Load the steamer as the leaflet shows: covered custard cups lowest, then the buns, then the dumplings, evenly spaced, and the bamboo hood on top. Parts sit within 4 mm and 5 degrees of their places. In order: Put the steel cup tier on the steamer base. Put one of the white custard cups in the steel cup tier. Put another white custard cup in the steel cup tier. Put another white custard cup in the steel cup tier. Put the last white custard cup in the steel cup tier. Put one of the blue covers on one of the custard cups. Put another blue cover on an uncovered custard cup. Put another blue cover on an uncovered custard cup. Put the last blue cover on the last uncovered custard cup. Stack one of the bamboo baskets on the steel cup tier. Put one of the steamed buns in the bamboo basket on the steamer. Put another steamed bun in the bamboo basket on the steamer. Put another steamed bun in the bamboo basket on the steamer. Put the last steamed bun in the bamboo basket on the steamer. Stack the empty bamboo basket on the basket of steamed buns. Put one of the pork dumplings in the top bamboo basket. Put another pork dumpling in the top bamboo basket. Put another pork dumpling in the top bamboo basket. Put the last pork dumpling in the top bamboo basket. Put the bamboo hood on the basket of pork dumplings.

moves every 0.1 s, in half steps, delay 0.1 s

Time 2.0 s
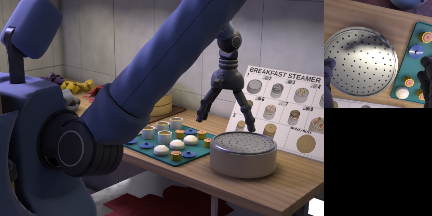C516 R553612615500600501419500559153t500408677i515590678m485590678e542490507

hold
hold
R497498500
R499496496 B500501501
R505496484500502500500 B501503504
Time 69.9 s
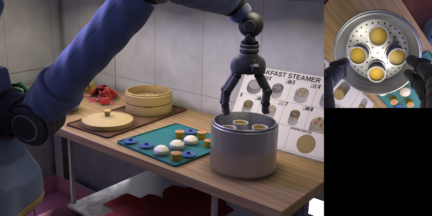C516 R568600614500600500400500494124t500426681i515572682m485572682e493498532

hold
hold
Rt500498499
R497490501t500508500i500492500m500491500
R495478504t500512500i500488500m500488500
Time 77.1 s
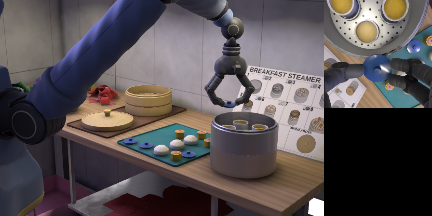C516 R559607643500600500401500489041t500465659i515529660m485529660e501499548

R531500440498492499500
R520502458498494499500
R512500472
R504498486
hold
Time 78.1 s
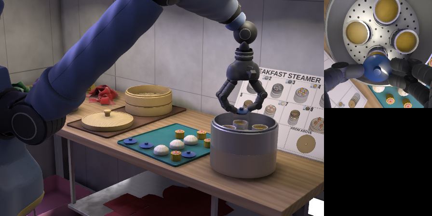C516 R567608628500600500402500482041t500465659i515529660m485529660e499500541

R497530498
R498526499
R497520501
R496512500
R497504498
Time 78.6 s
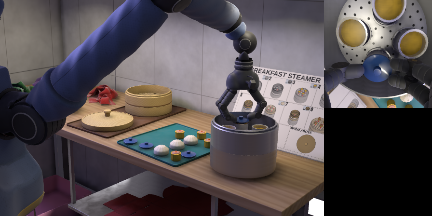C516 R567617628500600500402500482041t500465659i515529660m485529660e503504540

hold
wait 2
Rt500501500i500499500m500499500
Rt500499501i500501500m500501500
Rt500498503i500502500m500503500
Rt500497505i500504500m500504500
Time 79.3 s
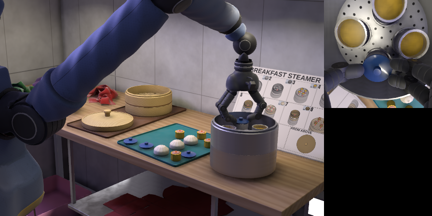C516 R567617628500600500402500482041t500465659i515529660m485529660e503504539

hold
Rt500500499i500506502m500505502
hold
hold
hold
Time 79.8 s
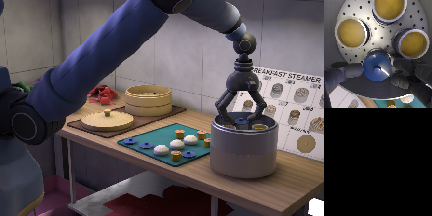C516 R567617628500600500402500482050t500463661i515536662m485535662e503504539

Rt500499500
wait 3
R497494501
R496484500502496501500
R492470502502494501500
R477452507500488500500
R458440517500480500500
R435442527500472500500
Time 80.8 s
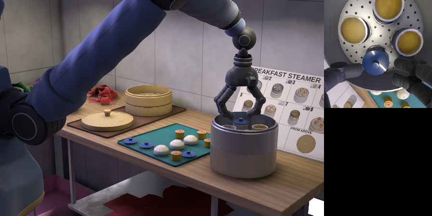C516 R565612629500600500403500476051t500462661i515536662m485535662e500501540

R422454530500466500500e490492494
R418472532500464500500e502506489
R421488532502464501500
R422500530501464503500
R423508528499464502500
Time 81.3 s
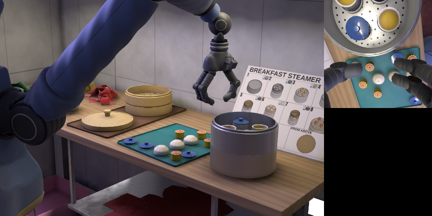C516 R546602637501600500415501448051t500462661i515536662m485535662e495497538

R425516528499464502500
R429522525501464503500e524522498
R433526523501462503500e542540492
R436530522502462501500e536534498
R436532522502464501500
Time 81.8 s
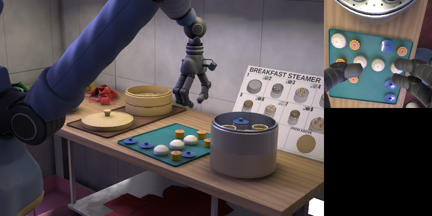C516 R528606644501600500435500424051t500462661i515536662m485535662e497499539

R432534520501464503500
R433538518501464503500
R435542519502464501500
R435546519502464501500
R432550520501464503500
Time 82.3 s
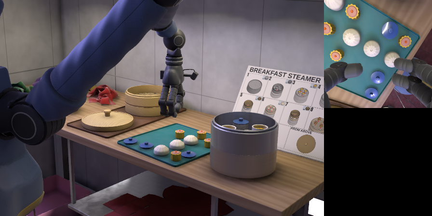C516 R509618650501600500468500405051t500462661i515536662m485535662e501501544

R428554520501464503500
R428556520502468501500
R436552518502474501500
R448544513502480501500
R463530508502488501500
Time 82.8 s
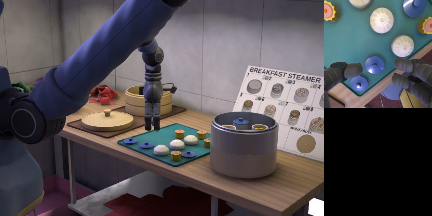C516 R491633656501600499499499400051t500462661i515536662m485535662e506502556

R474518505501494503500
R485508502
R495500501502498501500
R498496499
hold
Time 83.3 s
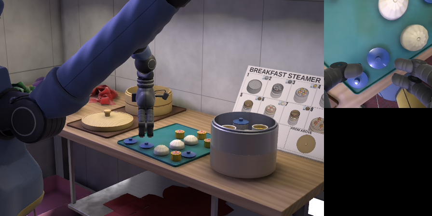C516 R485639658500600500506500400051t500462661i515536662m485535662e508503561

R498500499t500499501i500502503m500502503
R500504500500498500500
R500512500
R500524500500498500500
R497536501500498500500
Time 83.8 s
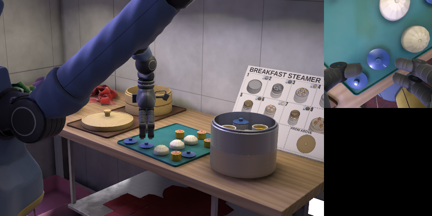C516 R485639658500600500507500400054t500462662i515538664m485537664e508504562

R497538501
R498536499
R498526496
R497516498
hold
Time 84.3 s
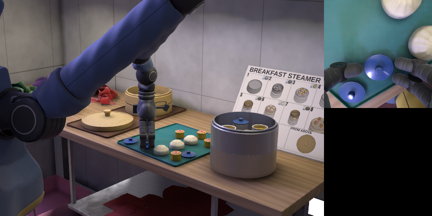C516 R486650658499600500508500400054t500462662i515538665m485537665e513508567

R497500501
hold
hold
R498498499t500506497i500494496m500495496
R498496499
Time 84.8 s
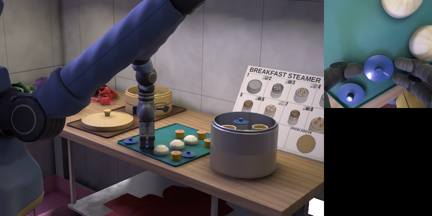C516 R486651658500600499508499400054t500462662i515538664m485537665e513508568

hold
Rt500501499i500497499m500497499
R496496500t500495502i500496499m500497499
Rt500496503i500498499m500498499
Rt500500501i500497499m500496499
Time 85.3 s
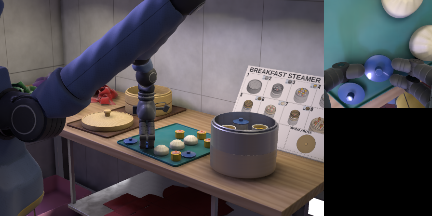C516 R485651658500600500508500400044t500465660i515531660m485531660e513508568

R498496499t500504498i500497499m500496499
R498494499i500497499
R498492499
R498488499
R498480499
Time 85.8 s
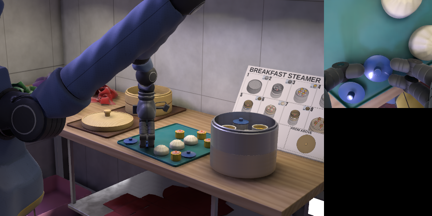C516 R486650658500600500508500400041t500466659i515529660m485529660e513508567

R501466498t500503498i500496499m500496499
R508450495
R527436486
R546426478
R561426471e475490432
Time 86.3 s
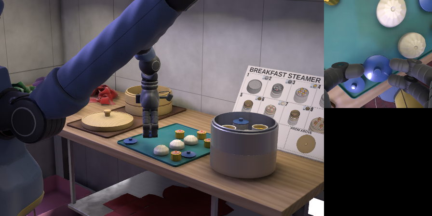C516 R490638656500600500508500400041t500465659i515528659m485528660e509505559

R571428468498502499500e472488437
R577432464499504497500e474490442
R580436464499504497500e474492450
R583440463498504499500
R584444461498504499500
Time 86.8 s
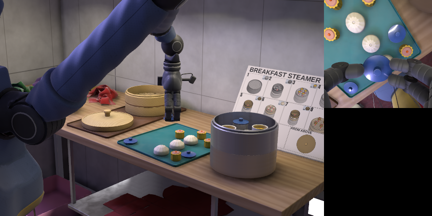C516 R511620647499600501506501400040t500465659i515528659m485528660e502503540

R586450461498504496500
R589456460498506496500
R592464459
R594470456498504499500
R595478454499506497500
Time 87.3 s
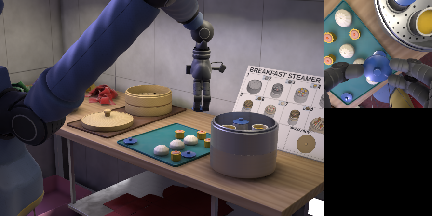C516 R535608636499600501502501400040t500465659i515528659m485528660e496500533

R597484455498506496500
R597488455
R597492455498504499500
R597498455
R594504456499504497500
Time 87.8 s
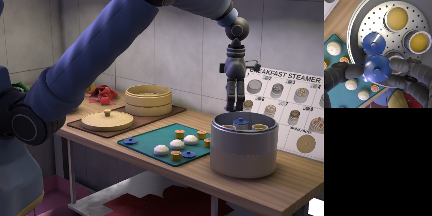C516 R562605624499600501497501400040t500465659i515528659m485528660e496500534

R579504461
R565504469
R546502478
R528502484499502497500
R512498491
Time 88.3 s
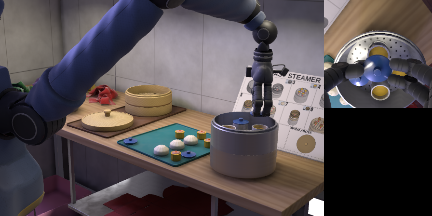C516 R580607616499600501496500400040t500465659i515528659m485528660e500501538

hold
hold
R497498501498500499500
hold
Rt500504499i500497499m500496498
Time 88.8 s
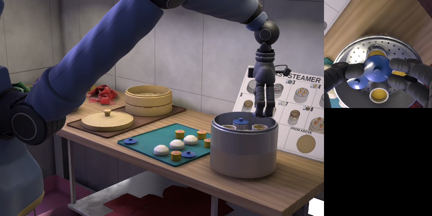C516 R582607615500600500495500400040t500465659i515528659m485528660e500502539

hold
R498500499
R499508502
R499520502
R497528501
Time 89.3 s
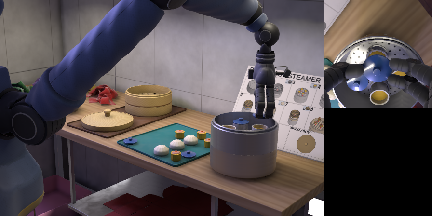C516 R582609616500600500495500400040t500465659i515527659m485528659e501502539

R498530499
R497526498
R497520498
R497512498
R497504498
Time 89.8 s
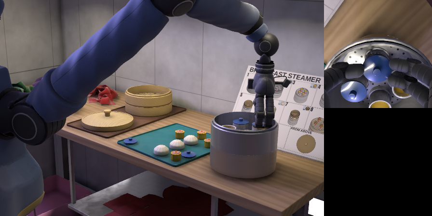C516 R582617616500600500495500400040t500465659i515527659m485528659e504506538

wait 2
Rt500503499m500497499
R498498499t500501500i500499500m500499500
Rt500499501i500501500m500501500
Rt500498503i500503500m500502500
Rt500496506i500504500m500504500
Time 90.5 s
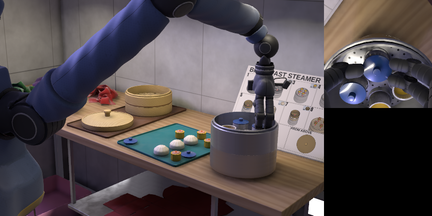C516 R582617615500600500495500400040t500465660i515527659m485528659e504507537

Rt500496506
Rt500498503
Rt500501498i500502500m500502500
Rt500500498
Rt500500498i500502500m500502500
Rt500502497i500504502m500503502
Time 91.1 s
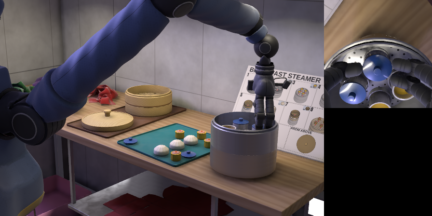C516 R582617615500600500495500400049t500462663i515533660m485533660e504506537

Rt500502497
Ri500502502m500502502
Ri500501501
Ri500501501m500501501
hold
R497494501
R496484500500498500500
R490470501500494500500t500499500
R476452509500488500500
R456442518500484500500
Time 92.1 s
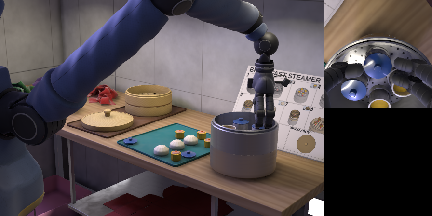C516 R582615616500600500496500400050t500464660i515536662m485536662e503505538

R432446532500478500500
R417458541500472500500
R410476546502468501500
R407490547502466501500e490494494
R410502546501464503500e517520487
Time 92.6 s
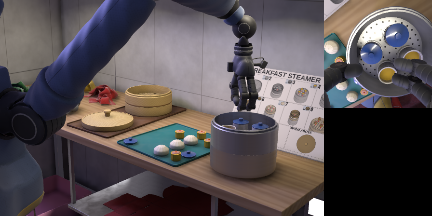C516 R563603625501600500520499402051t500463660i515536662m485536662e494496538

R412510545501464503500e527526490
R418518544501464503500e519516500
R419522542501462503500
R421526539501462503500
R424526538502464501500e520514510
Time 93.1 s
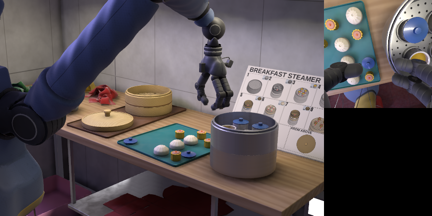C516 R541607637501600499552499414051t500463660i515536662m485536662e495498538

R426528538502464501500e544538505
R427530536501464503500e546540509
R428532534501464503500
R425532537501464503500
R423532536501464503500
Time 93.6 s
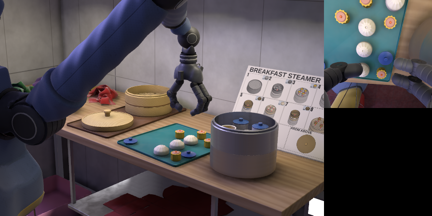C516 R521615648501600499578499437051t500463660i515536662m485536662e502502542

R423534536502464501500
R419534533503464502500
R416536531502464504500
R412538534501464503500
R410538535502464501500e537526555
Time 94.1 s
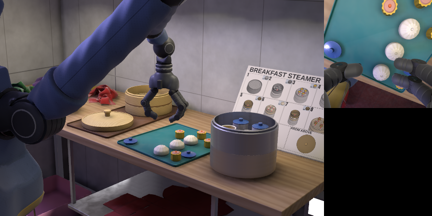C516 R500626657501600499594499467051t500463660i515536662m485536662e504501554

R408536533502468501500e541532557
R413536532502472504500e521514562
R423530528502478504500e514508559
R436522522501484503500e530528548
R454516515502490501500e529532534
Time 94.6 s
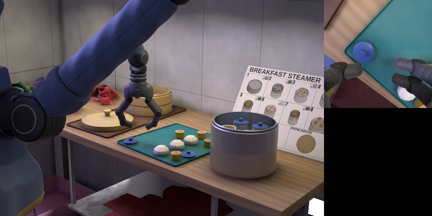C516 R477636667501600499600499495051t500463660i515536662m485536662e508502572

R471510510502494501500
R484502504
R490498501
R496498500501500503500
hold
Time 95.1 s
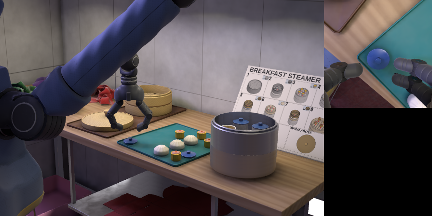C516 R470639669501600500600499500051t500463660i515536662m485536662e510504579

Rt500505498i500496498m500496498
R493496500t500512498i500488498m500488498
R487496499
Ri500489499m500489499
Rt500505500
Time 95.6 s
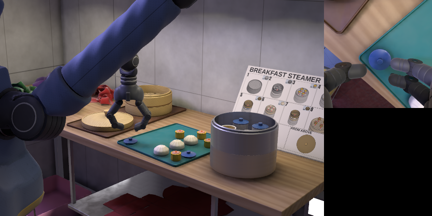C516 R468639669500600500600500500033t500472659i515528661m485527661e511504579

R498504499i500496500m500496500
R498510499t500501500m500498500
R498520499t500502500
R498528499t500500499i500498499m500498499
R497530498t500502500i500499500m500499500
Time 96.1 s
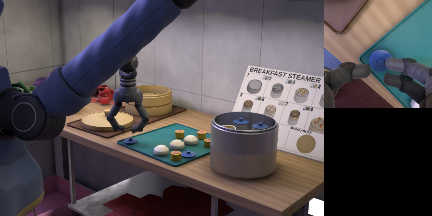C516 R468641669500600500600500500022t500476659i515521660m485521660e511505581

R497526498t500501500
R498518499
R497510501
hold
hold
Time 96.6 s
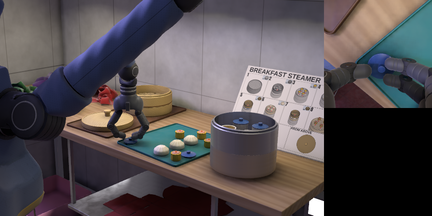C516 R468648669500600500600500500020t500478659i515520660m485520660e513508585

hold
Rt500505500i500495500m500495500
hold
Ri500495500m500495500
Rt500503500i500495500m500495500
Rt500503500i500495500m500495500
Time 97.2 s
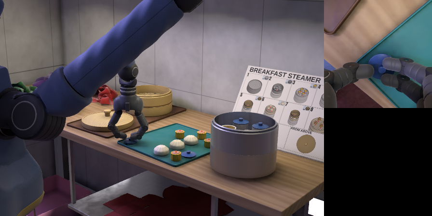C516 R468648669500600500600500500012t500482659i515516660m485516660e513508585

Rt500503500i500495500m500495500
Rt500504500i500495500m500495500
Rt500504500i500495500m500495500
Rt500504500
Rt500504500
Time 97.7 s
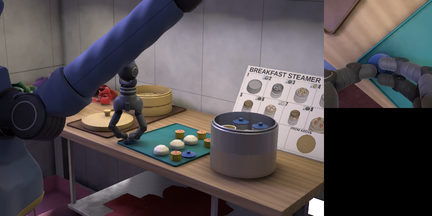C516 R468648669500600500600500500000t500487659i515509660m485509660e513508585

R499498497t500500499i500499499
R503498499t500502498i500497498m500498498
R507498500
R510498499t500503499m500497499
R513498498t500502499i500498499
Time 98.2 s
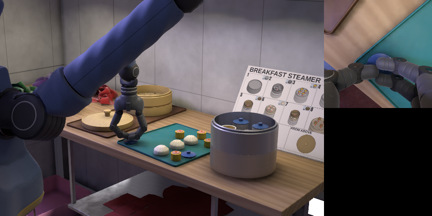C516 R469648669500600500600500500000t500490658i515506659m485506659e514508584

R512496500t500502499m500498500
R509496501t500502499i500497499m500498499
R507498500i500498500
Rt500503499m500498499
Rt500504498i500498499
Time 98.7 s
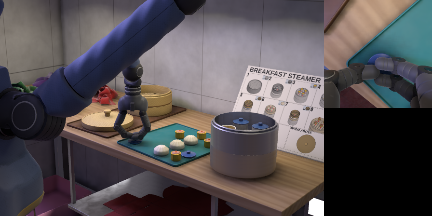C516 R473648669499600500600501500000t500491657i515504659m485505659e515509582

R498496499m500497498
hold
Rt500504498
Rm500498499
R497494501t500496501i500506501m500506502
R497490501t500485504i500521505m500521505
R497486498t500471505i500528505m500528505
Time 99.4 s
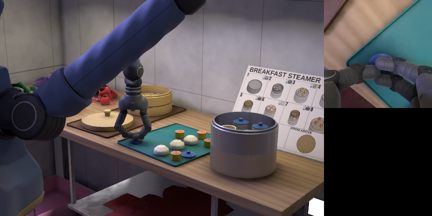C516 R473648669500600500600500500000t500492657i515505659m485505659e515509582

R497484498t500475505i500522504m500522504
R498488499t500482502i500517501m500517501
hold
Ri500506500m500506500
hold
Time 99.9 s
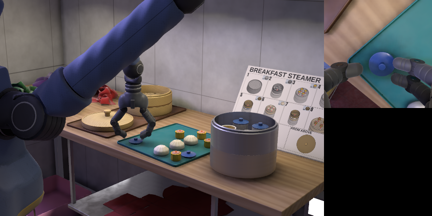C516 R473646669500600500600500500050t500463662i515535664m485534664e514508581

R498498499t500500499
R503500499t500501499
R505506499t500500501
R504514498t500500501
R500522500
R498520499
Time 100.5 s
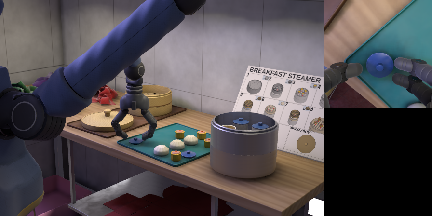C516 R474648669499600500600501500053t500462663i515537664m485537664e515509581

R498512499
R498504499
hold
hold
R498498499t500505496i500495496m500495496
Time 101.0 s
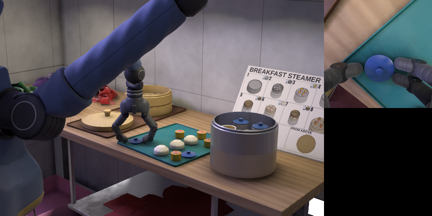C516 R474651669500600500600500500053t500462662i515537664m485537664e516511583

R497496501
R496494500
Ri500497499m500497499
Ri500496500m500496500
Rt500501500
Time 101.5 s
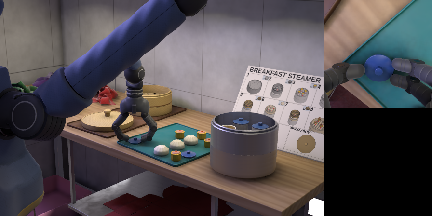C516 R474650669500600500600500500043t500467658i515532660m485532660e515510583

Rt500502500
Ri500496499m500496499
R498496499t500504499m500495499
R498494499i500496499
R498488499m500496499
R498480499
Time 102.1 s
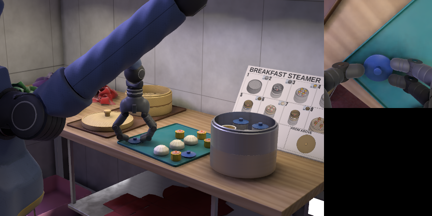C516 R474650669500600500600500500041t500466659i515529660m485529660e515510583

R499466497501504498500m500497499
R506452494501508498500t500504498
R521438485500516500500e499498443
R534428474500522500500e500504426
R549426464498528499500e497506415
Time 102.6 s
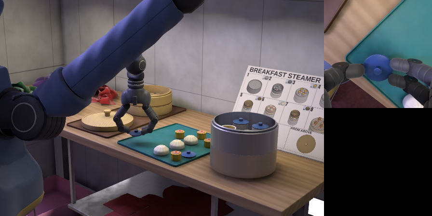C516 R477640668500600500600500494041t500466659i515529660m485529661e514508574

R558430458498532499500
R561438457498534499500t500502500i500501500m500501500
R562446455497536498500t500501501
R549462464497530498500
R523482481
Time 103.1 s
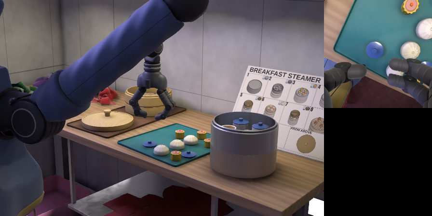C516 R493623657499600501594501465036t500470658i515528660m485528660e513511550

hold
hold
R495486501500500500500t500498500i500501500m500502500
R492474505t500492503i500509504m500509504
R479468520t500492504
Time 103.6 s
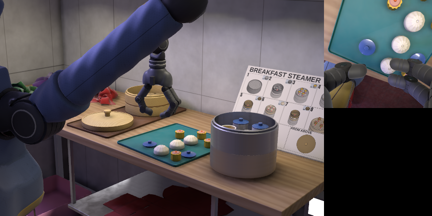C516 R496620655499600500591501459037t500470659i515529660m485529660e512511547

R465474535i500507504
R457502544500496500500t500497502
R459536541500492500500
R472566523500488500500
R487582502502488501500
